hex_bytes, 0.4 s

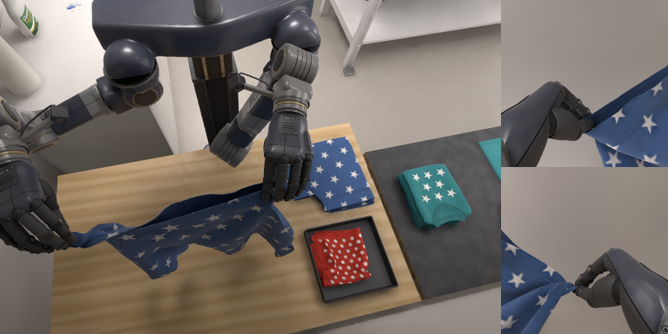R -294 486 86, 39 71 -59, 38 -71 -59, 0, tips 15 41 125, 22 52 126, 9 53 127, -13 47 122, -28 49 109. L 42 486 162, -9 71 -70, 9 70 70, 0, tips 15 -42 124, 22 -51 126, 4 -47 125, -13 -47 122, -28 -49 110. Base. Camera 1852, 1 92 40, 100 -1 0

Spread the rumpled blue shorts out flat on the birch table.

82372491A8CE90782BFFF80080080080080080080080080080080080080080080083576578E82F77C7DFFE5800800800800800800800800800800800800800800800800800800
